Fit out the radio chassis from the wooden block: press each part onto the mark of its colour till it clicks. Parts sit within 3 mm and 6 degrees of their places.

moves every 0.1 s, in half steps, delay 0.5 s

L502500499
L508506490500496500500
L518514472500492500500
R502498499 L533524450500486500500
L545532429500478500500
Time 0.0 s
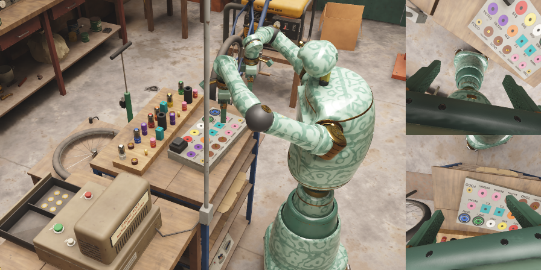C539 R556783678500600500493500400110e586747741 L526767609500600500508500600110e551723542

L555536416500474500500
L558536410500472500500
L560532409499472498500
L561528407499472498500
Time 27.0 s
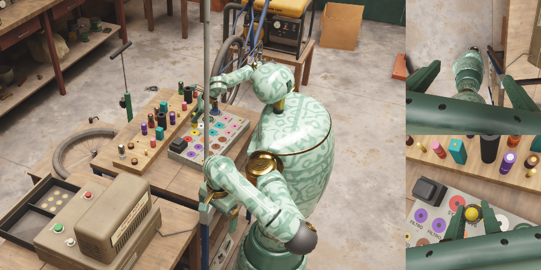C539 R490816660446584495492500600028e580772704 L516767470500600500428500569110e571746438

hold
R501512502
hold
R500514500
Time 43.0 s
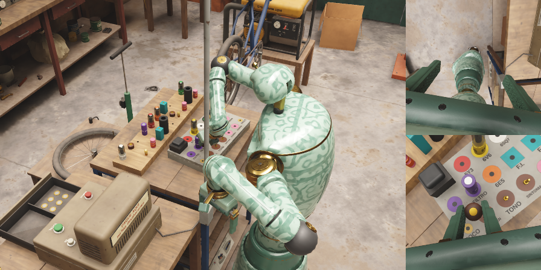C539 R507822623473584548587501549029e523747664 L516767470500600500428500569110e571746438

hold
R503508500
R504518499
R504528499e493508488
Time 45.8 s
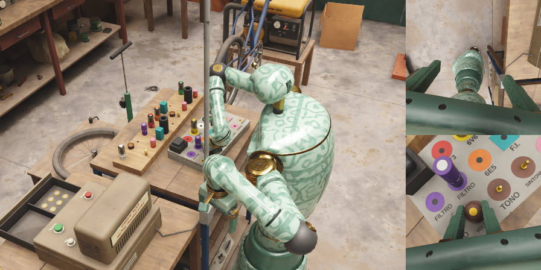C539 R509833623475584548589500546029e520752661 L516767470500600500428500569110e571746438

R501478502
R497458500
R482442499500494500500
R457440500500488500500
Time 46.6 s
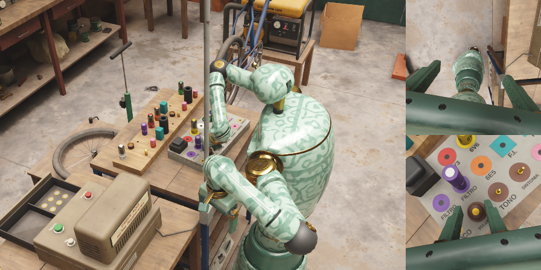C539 R508826622475584548589500546039e521749662 L516767470500600500428500569110e571746438

R390500504500470503500
R390502504500470503500
R390504504500470503500
R390508502498470501500
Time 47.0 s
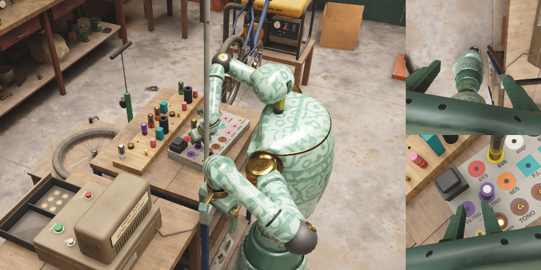C539 R489818623467584543579500561029e524742664 L516767470500600500428500569110e571746438

R390512502498470501500
R393516502500472503500
R400522501500474503500
R414530500500476503500
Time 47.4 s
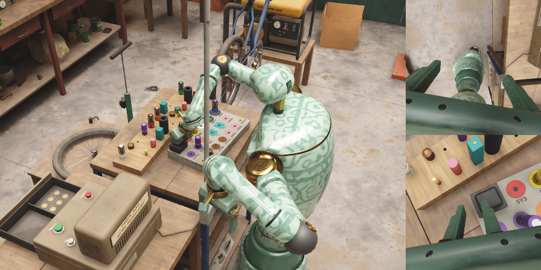C539 R469818623460584536567500574029e523744664 L516767470500600500428500569110e571746438

R446536502500484503500
R476538501
R494526499500498500500
hold
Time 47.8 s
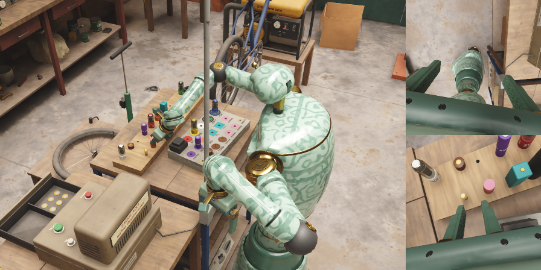C539 R444821624453584526549500587029e519753659 L516767470500600500428500569110e571746438

hold
R503500500
R503504500
R501526502
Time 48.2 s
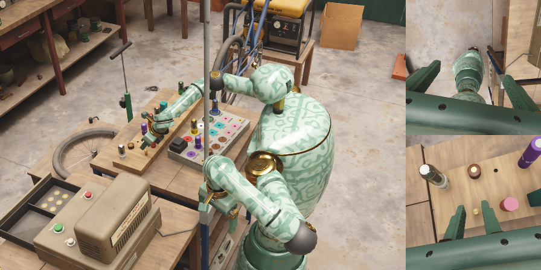C539 R437828624451584523543500591029e518759656 L516767470500600500428500569110e571746438

R501546502
R501544502
R500524500
R500508500
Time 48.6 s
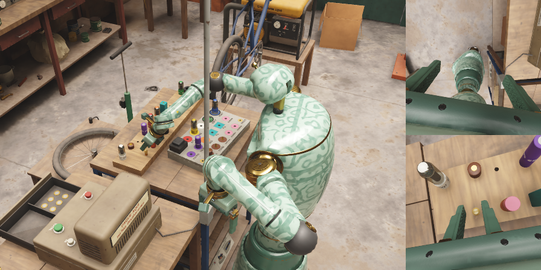C539 R437828624451584523542500591029e517760656 L516767470500600500428500569110e571746438

R502502499
hold
R502500499500500500472
hold
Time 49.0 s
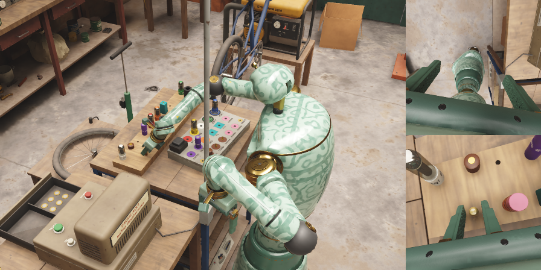C539 R437836624451584523542500591029e517765655 L516767470500600500428500569110e571746438

hold
hold
R501496502
R501478502
R504456499
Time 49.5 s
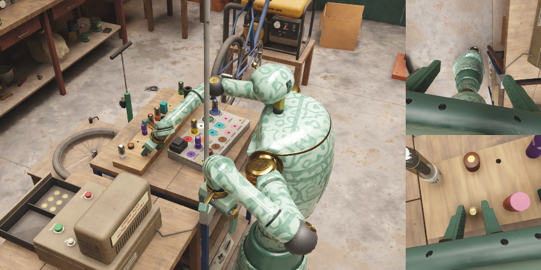C539 R437837624451584523542500591015e517765655 L516767470500600500428500569110e571746438

R519436495500504500500
R543430490500510500500
R572442485500516500500e513438520
R595458482500522500500e513440513
R604472481502524499500e513450510
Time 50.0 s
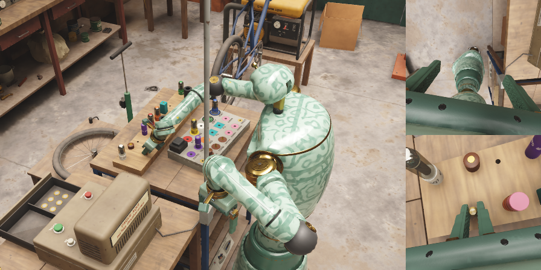C539 R437835624451584523542500591015e517764655 L516767470500600500428500569110e571746438

R608478480500526497500
R610484478500526497500
R610484478502526499500
R611486477502526499500
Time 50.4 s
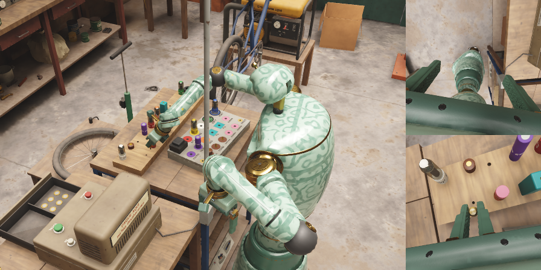C539 R448821622452584526549501587015e520750660 L516767470500600500428500569110e571746438

R610490476502526499500
R608496477500526497500
R605506479500526497500
R582528485500520500500
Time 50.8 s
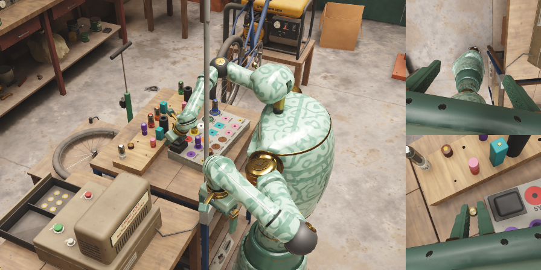C539 R470817617457584534564501577015e522743660 L516767470500600500428500569110e571746438

R553548490500512500500
R526550495
R509538498500502497500
R502520499500502500500
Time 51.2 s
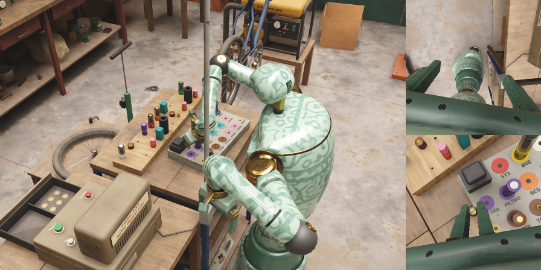C539 R492815613465584541577501564015e521740656 L516767470500600500428500569110e571746438

hold
hold
hold
R498512501
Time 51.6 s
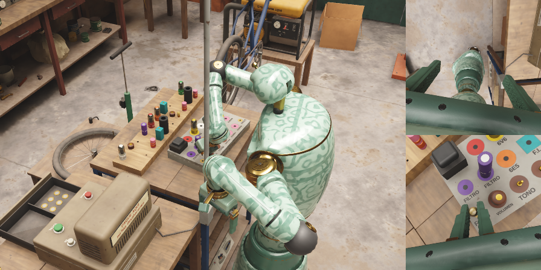C539 R502824611468584544581501558015e518746652 L516767470500600500428500569110e571746438

R500526503
R501534502
R503534500
R502520499
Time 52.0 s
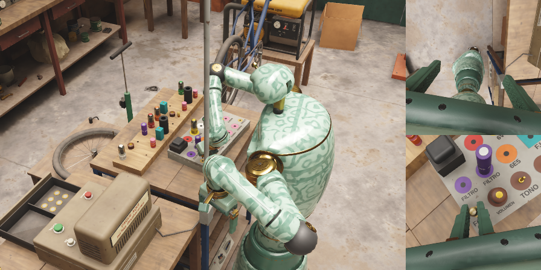C539 R502825611468584544582501558015e518747652 L516767470500600500428500569110e571746438

R500510500
hold
hold
R500516503
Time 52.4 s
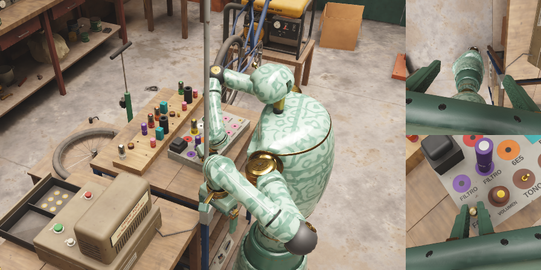C539 R502830611468584544582501557015e517750652 L516767470500600500428500569110e571746438

R500522503
R498522504
R498522504
hold
hold
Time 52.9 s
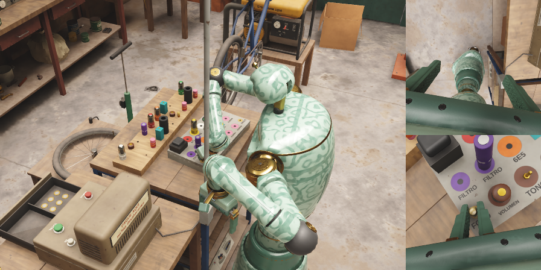C539 R502832611468583545582501558015e516752651 L516767470500600500428500569110e571746438

hold
R498506501
R500498500
R502496499
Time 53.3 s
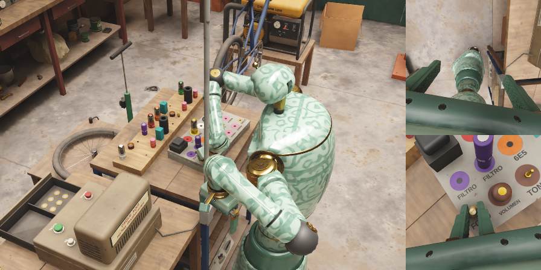C539 R502833611467583545582501557015e516753651 L516767470500600500428500569110e571746438

hold
hold
R502496499500500500510
hold
hold
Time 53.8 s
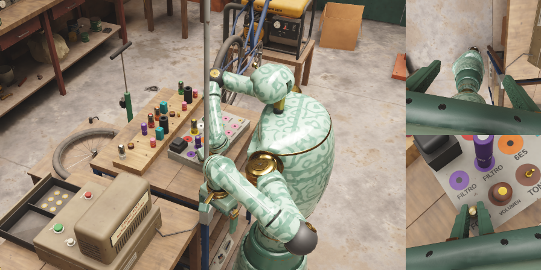C539 R502833611468584545582501558015e516753651 L516767470500600500428500569110e571746438

hold
R500488500
R500466500
R491442502500496500500
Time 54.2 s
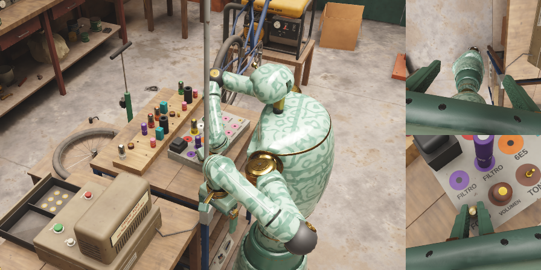C539 R502833611468584544582501558023e516753651 L516767470500600500428500569110e571746438

R474428502501490502500
R444434506502482503500
R411454508502474506500
R389472510503466508517
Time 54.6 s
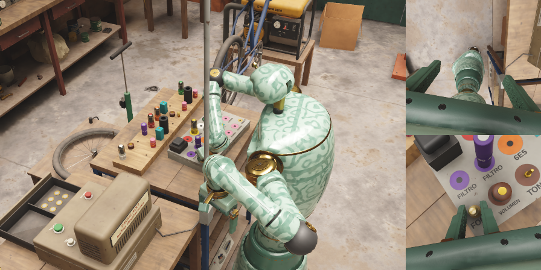C539 R502831611468584544582501558025e517750651 L516767470500600500428500569110e571746438

R383482512505462509500
R382486511504462512500
R382488511504462512500
R382490511503460510500
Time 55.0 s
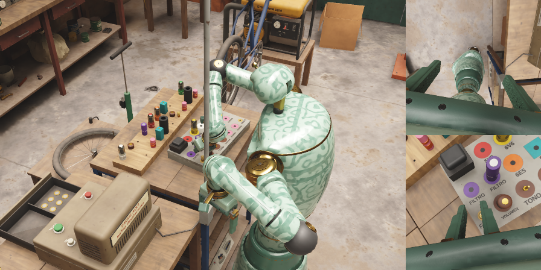C539 R494818611463583542576501565025e520741655 L516767470500600500428500569110e571746438

R383494509503460510500
R383494509503462510500
R383496509503462510500e493534501
R382498508504460512500e491538495
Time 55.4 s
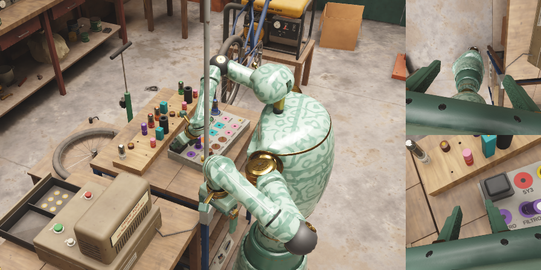C539 R472814613450580534559503581042e521741658 L516767470500600500428500569110e571746438

R384502506504460512500e486546485
R389504507503462510500e484548477
R396508507503464510500
R414512506502470509500
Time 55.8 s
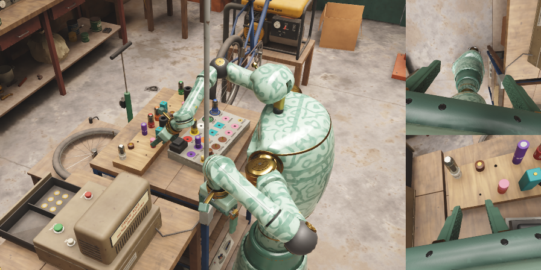C539 R448813615437575521535503594042e521746661 L516767470500600500428500569110e571746438

R440520504501480507500
R466518501501488504500
R487512500
hold
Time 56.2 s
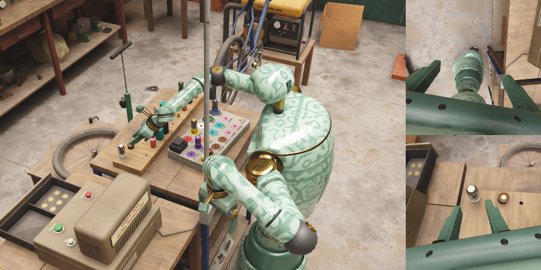C539 R423813617429571504508502600042e518755657 L516767470500600500428500569110e571746438

hold
hold
hold
R500524497
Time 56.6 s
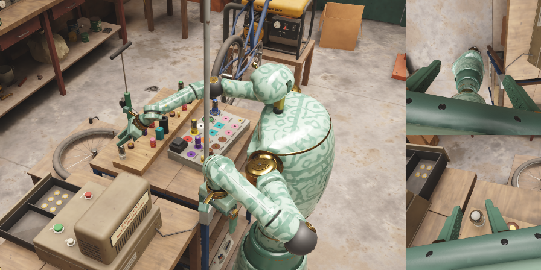C539 R410816618427568494492500600042e516763650 L516767470500600500428500569110e571746438

R500546497
R500558497
R500554500
R501538502
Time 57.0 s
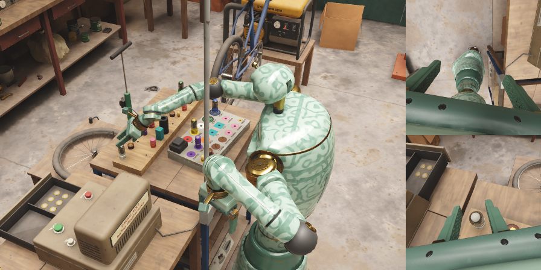C539 R409816618426567493491500600042e516764650 L516767470500600500428500569110e571746438

R500520500
hold
hold
R501498502
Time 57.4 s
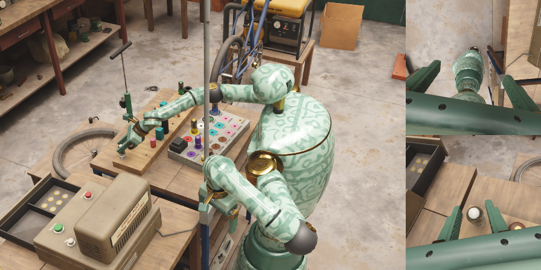C539 R409827617426567493491500600042e515771647 L516767470500600500428500569110e571746438

R501500502500500500460
hold
hold
hold
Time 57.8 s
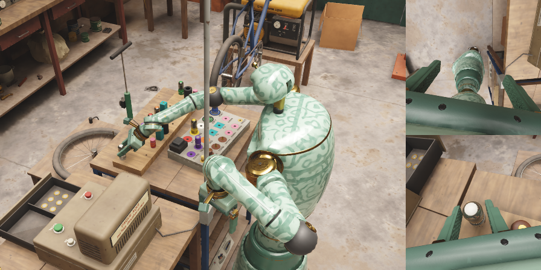C539 R409830617426567493491500600042e515773646 L516767470500600500428500569110e571746438

R502488499
R502466499
R509442505
R521428511500498500500
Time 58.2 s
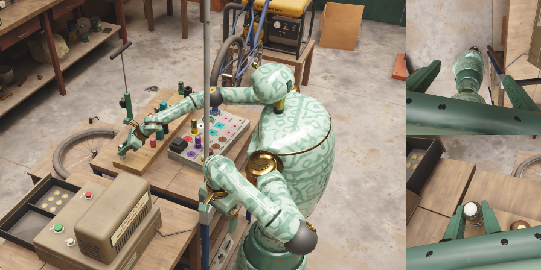C539 R409830617426567493491500600028e515773646 L516767470500600500428500569110e571746438

R542430525
R567446541500496500500
R584462554
R590470557499496498500e561458599
R591474556499496498500e567464590
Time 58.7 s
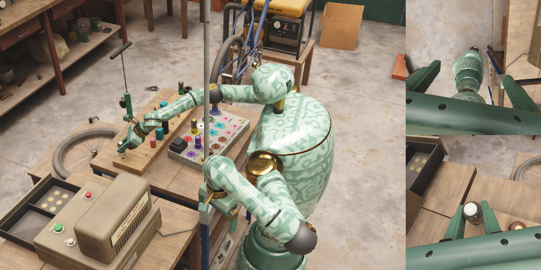C539 R410824617426567493491500600028e516768649 L516767470500600500428500569110e571746438

R593478555499496498500e572474583
R593478555500496500500e577480577
R592480557502496499500e582482570
R592482557500494497500e589488566
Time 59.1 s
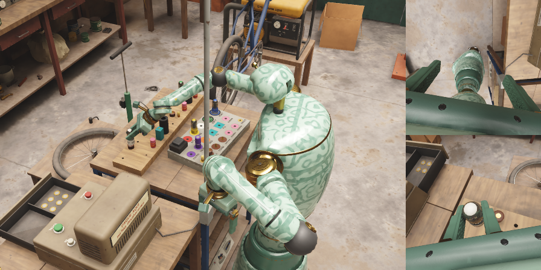C539 R424811627426567492489500599028e526756672 L516767470500600500428500569110e571746438

R591482556499494498500e594488559
R593484555
R594484556500496500500
R594488556
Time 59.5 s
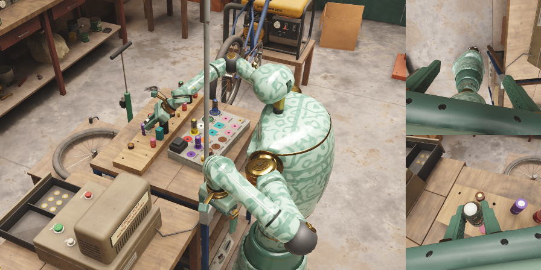C539 R443806638426566490487500599028e543751689 L516767470500600500428500569110e571746438

R591488556499496498500
R591490556499494498500
R592492557500494500500
R593498555500496500500
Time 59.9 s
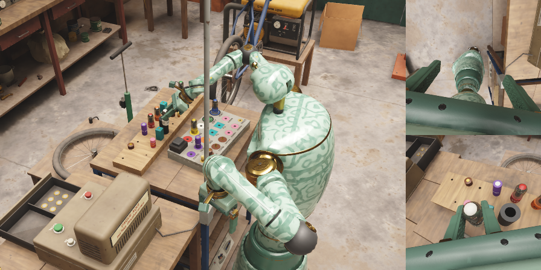C539 R462802650427567488484500599028e563750700 L516767470500600500428500569110e571746438

R589510553500496497500
R566534540500496497500
R534568522
R508580507500500500500
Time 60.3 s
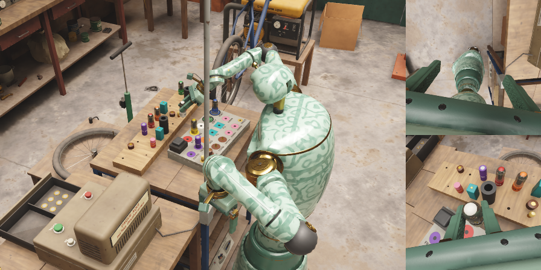C539 R479800661427567486481501598028e582752705 L516767470500600500428500569110e571746438

R500566503
R500540500
R503518500
hold
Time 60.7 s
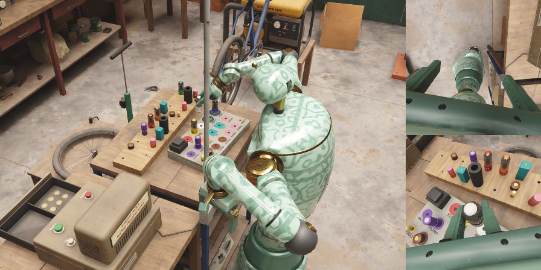C539 R497804672428567484478500598028e605761705 L516767470500600500428500569110e571746438

hold
hold
R500498500
hold
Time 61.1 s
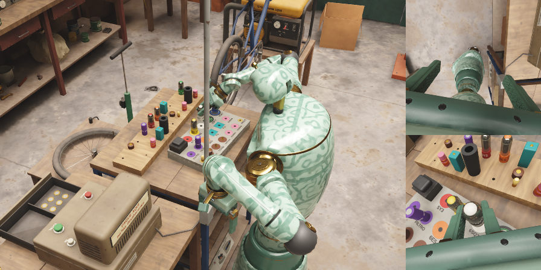C539 R497816672428567483478501598028e604762705 L516767470500600500428500569110e571746438

R500496500
hold
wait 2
R501522502
R501544504
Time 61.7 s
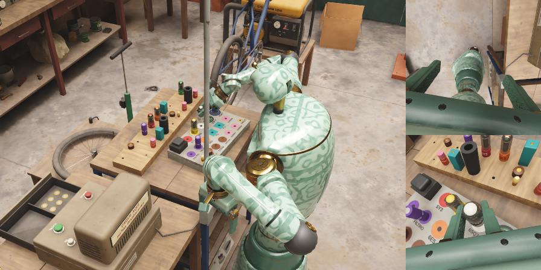C539 R497816672428567484478501598028e604762705 L516767470500600500428500569110e571746438

R501550504
R501538502
R503522500
hold
hold
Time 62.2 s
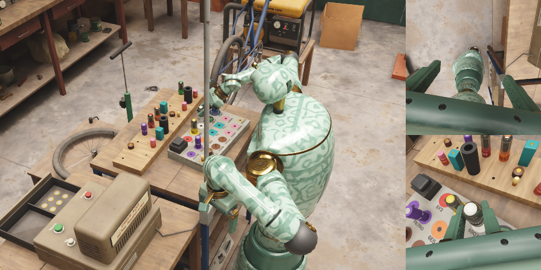C539 R497819672428567484478501598028e603762705 L516767470500600500428500569110e571746438

hold
R501508502
R503494500
R502492499
